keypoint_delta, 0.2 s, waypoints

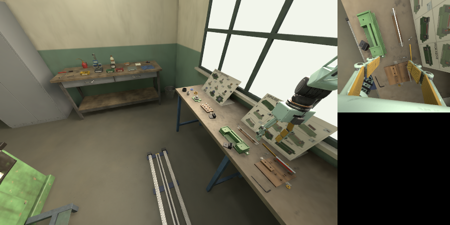R 626 564 447, -3 100 -2, 100 2 -9, 109. Base. Camera 728, 0 63 78, 100 0 0

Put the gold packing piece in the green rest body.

R545543506545503488467497520 B500500500
